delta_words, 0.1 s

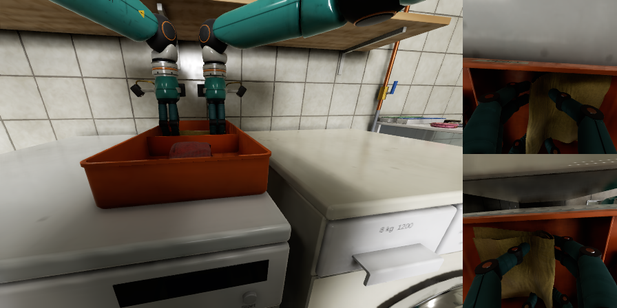R -43 83 446, 0 100 3, 16 3 -99, 29, tips 0 -24 146, 12 21 147, -12 21 146. L -159 83 425, 1 100 3, -17 -3 99, 27, tips 0 22 145, 12 -21 146, -12 -22 146. Base. Head -10 18. Camera 119, 0 31 95, 100 0 0

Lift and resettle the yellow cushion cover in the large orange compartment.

R up 19 near 2 tipaway 2 close 15t500510497i500495498m500494498 L up 19 near 2 tipaway 2 close 1t500500500i500500500 B500500500
